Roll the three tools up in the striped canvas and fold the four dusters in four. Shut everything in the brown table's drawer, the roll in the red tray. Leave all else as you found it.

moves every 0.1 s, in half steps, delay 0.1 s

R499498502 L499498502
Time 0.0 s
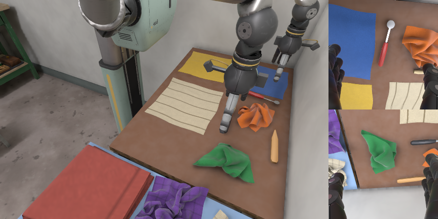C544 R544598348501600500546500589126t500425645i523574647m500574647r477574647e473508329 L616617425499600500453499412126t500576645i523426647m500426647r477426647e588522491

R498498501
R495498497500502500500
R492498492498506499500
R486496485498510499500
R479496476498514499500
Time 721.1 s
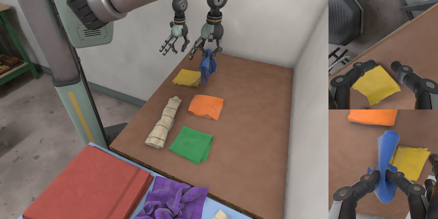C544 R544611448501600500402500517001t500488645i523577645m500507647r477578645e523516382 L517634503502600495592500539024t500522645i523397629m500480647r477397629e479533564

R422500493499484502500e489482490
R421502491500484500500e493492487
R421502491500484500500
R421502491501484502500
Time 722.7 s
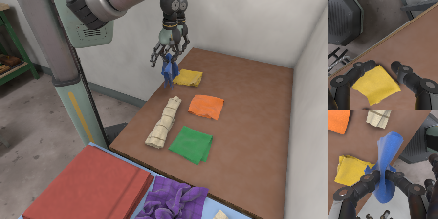C544 R502613443499600500401499487001t500488645i523577645m500507647r477578645e520511379 L517634503502600495592500539024t500522645i523397629m500480647r477397629e480533564

B493500480
B489501468
B485501457
R495496497501500498500 B482501449
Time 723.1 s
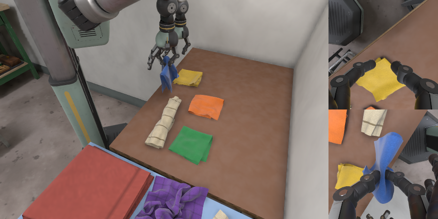C544 R498613435499600499400499494001t500488645i523577645m500507647r477578645e513511372 L517634494502600495595500532024t500522645i523397629m500480647r477397629e483533559

R496498499 B479502441
B476502434
B474502428
B473503424
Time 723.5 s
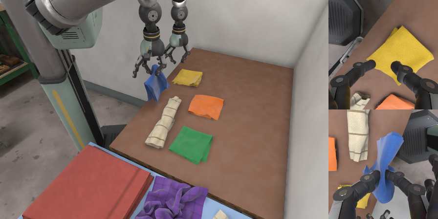C544 R483613417500600500401500513001t500488645i523577645m500507647r477578645e488511353 L513634471501600495599500513024t500522645i523397629m500480647r477397629e491533543

B473503423
B473503421
B474503424
B474502427
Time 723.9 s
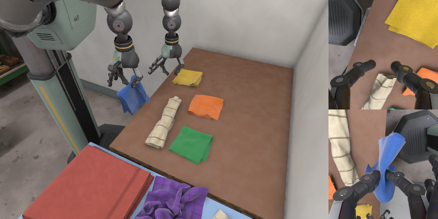C544 R460613399500600500407500536001t500488645i523577645m500507647r477578645e450511336 L502634445500600495599500490024t500522645i523397629m500480647r477397629e498533519

B476502432
B478502438
B481502447
B485501456
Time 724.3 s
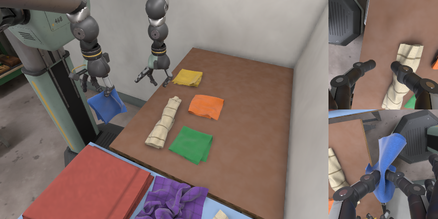C544 R438613388500600500416500554001t500488645i523577645m500507647r477578645e414511328 L488634424499600495595500470024t500522645i523397629m500480647r477397629e499533497

B489501466
B492500477
B496500488
hold
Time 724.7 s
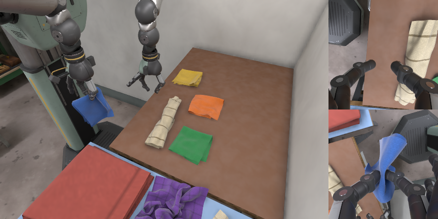C544 R427613384500600500421500561001t500488645i523577645m500507647r477578645e395511327 L481634416498600495592500461024t500522645i523397629m500480647r477397629e498534486

hold
hold
hold
hold
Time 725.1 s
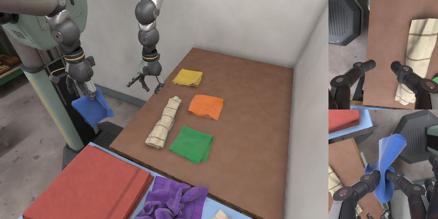C544 R428613384500600500421500562001t500488645i523577645m500507647r477578645e394511327 L481634416498600495592500461024t500522645i523397629m500480647r477397629e498533485

hold
hold
hold
hold
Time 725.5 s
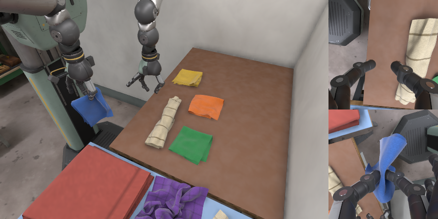C544 R427613384500600500421500562001t500488645i523577645m500507647r477578645e394511327 L481634416498600495592500461024t500522645i523397629m500480647r477397629e498533485

hold
hold
hold
hold
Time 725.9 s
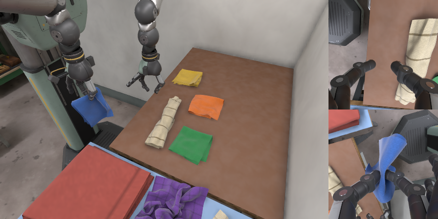C544 R427613384500600500421500562001t500488645i523577645m500507647r477578645e394511327 L481634416498600495592500461024t500522645i523397629m500480647r477397629e498533485

hold
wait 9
Lt500506502i500503502m500494501r500503502
Lt500521505i500511508m500479504r500511508
Lt500538505i500521514m500462504r500520514
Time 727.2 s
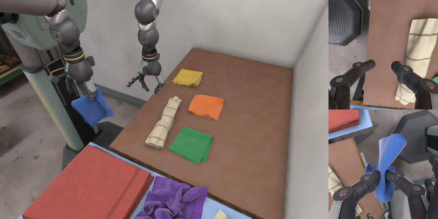C544 R427613384500600500421500562001t500488645i523577645m500507647r477578645e394511327 L481634416498600495592500461028t500524646i523399630m500478647r477399631e498533485

Lt500545500i500524515m500458500r500524514
Lt500539496i500519511m500464496r500519511
hold
Lt500514496m500489497r500505502
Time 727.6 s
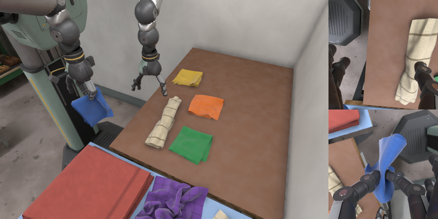C544 R427613384500600500421500562001t500488645i523577645m500507647r477578645e394511327 L481634416498600495592500461117t500567648i523422645m500433649r477423645e498533485

hold
Lt500502499
Li500501500
L499498504t500498500i500503500m500501500r500502500
L499500521496500499500t500495499i500506500m500505500r500505500
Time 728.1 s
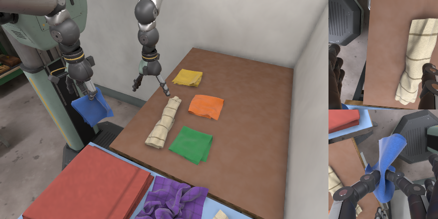C544 R427613384500600500421500562001t500488645i523577645m500507647r477578645e394511327 L481634416498600495592500461126t500575646i523426647m500426647r477426647e498533485

L498500542491502498500t500492500i500508500m500508500r500508500
L499500568485504498500t500490499i500510499m500510499r500510499
L502502586481504497500t500490499i500510499m500510499r500510499
L500504595477504498500t500492499i500511499m500510499r500511499
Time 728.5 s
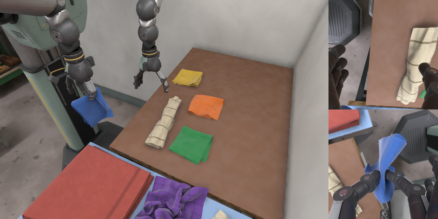C544 R427613384500600500421500562001t500488645i523577645m500507647r477578645e394511327 L481634424499599489592496460116t500568646i523435647m500435647r477435647e500534498

L498506596477504498500t500493500i500510500m500510500r500511500
L494510590475506498500t500494500i500511500m500511500r500511500
L492512581472506497500t500493500i500511501m500512501r500511501e444532659
L487516568473506492500t500493499i500512500m500512500r500512500
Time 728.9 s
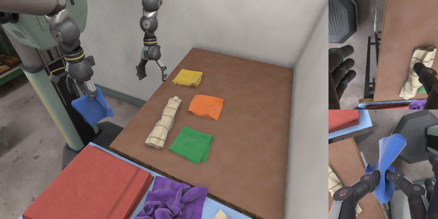C544 R427613385500600500421500562001t500488645i523577645m500507647r477578645e394511327 L481635444501596471590487458095t500559645i523447646m500447647r477448646e495540532

L481516553474506488500t500492499i500512500m500512500r500512500
L477522539479506483500t500491500i500512500m500511500r500512500
L475530531482504478500t500491500i500505500m500505500r500505500
L474536525483504475500t500490500i500505500m500505500r500505500
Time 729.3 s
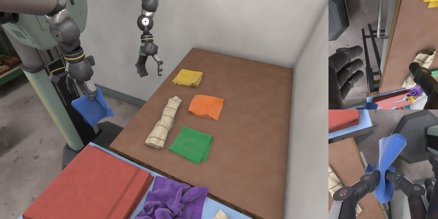C544 R427613385500600500421500562001t500488645i523577645m500507647r477578645e394511327 L477639456508588454586471459073t500551645i523461647m500461647r477461646e480548559

L475540525483504473500t500490500i500504500m500504500r500504500
L477544523483504473500t500490500
L481546522483504473500t500499500i500501500m500501500r500501500
L486544516483504473500t500494499i500504499m500505499r500504499e485540504
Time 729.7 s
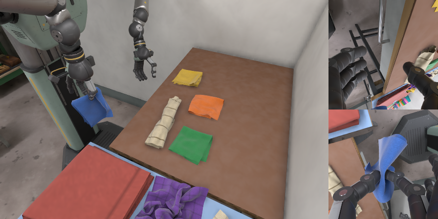C544 R427613385500600500421500562001t500488645i523577645m500507647r477578645e394511327 L473648461522579443578450461058t500541645i523466647m500466647r477466647e468554570

L490542509485504473500t500498500i500501500m500501500r500501500e496554491
L491544504490498470500t500499500e508572475
L494538500496490470500t500493499i500502500m500502500r500502500e513586462
L495532495499486473500t500499500i500499500m500499500r500499500e507596455
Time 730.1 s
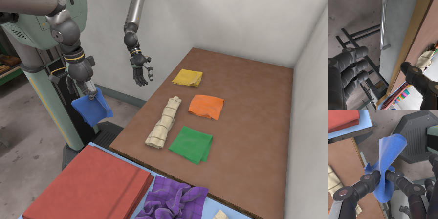C544 R427613385500600500421500562001t500488645i523577645m500507647r477578645e394511327 L471657463537568436565432466052t500538645i523468646m500468647r477468646e467565568

L494532493501484473500t500497500i500501500m500501500r500501500e494606452
L496530491503484472500i500498500m500499500r500498500e481608449
L496530491503482472500i500499500m500499500e467606451
L497532490501482473500e453604452
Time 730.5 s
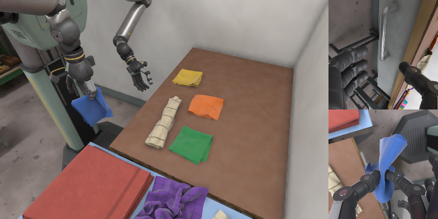C544 R427613385500600500421500562001t500488645i523577645m500507647r477578645e394511327 L472664464556560443554421471049t500535645i523468646m500468647r477468646e466585559

L499530488502482475500e446592458
L499522488503486479500e446572468
L500514492502490485500e456548480
L501508496500494492500e473526491
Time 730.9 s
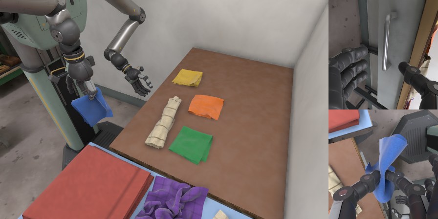C544 R427613385500600500421500562001t500488645i523577645m500507647r477578645e394511327 L472670463572550452543413474049t500534645i523467646m500467647r477467646e455603551

hold
hold
L498498499
L498498499
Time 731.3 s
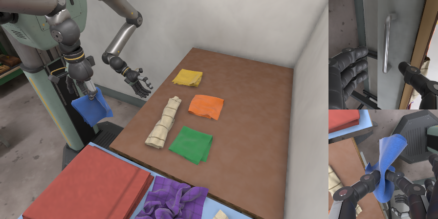C544 R427613385500600500421500562001t500488645i523577645m500507647r477578645e394511327 L473671462575547454540412475049t500534645i523467646m500467647r477467646e452607550

hold
hold
L498498499
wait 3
L505502497t500497500i500503500m500503500r500503500
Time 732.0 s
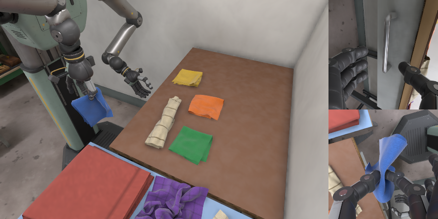C544 R427613385500600500421500562001t500488645i523577645m500507647r477578645e394511327 L472671462575547454540412475049t500534645i523467646m500467647r477467646e452607550

L513504493t500498500i500501500m500501500r500501500e496502501
L517508487t500493499i500503500m500504500r500503500e491502504
L521510486t500498500m500502500e488502503
L523510484t500497500e490504503
